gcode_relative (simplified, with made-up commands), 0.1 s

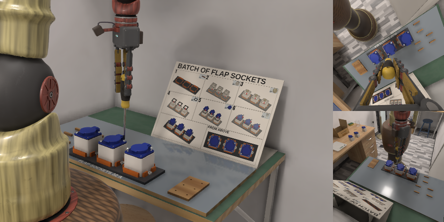R 557 226 254, 0 0 -100, 49 87 0, 31. Camera -309 -507 559, 79 53 -31, 57 -82 5

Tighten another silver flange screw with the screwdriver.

G91 G1 X0.8 Y0.6 Z0.1 A0.0 B0.0 C11.2 S21.6
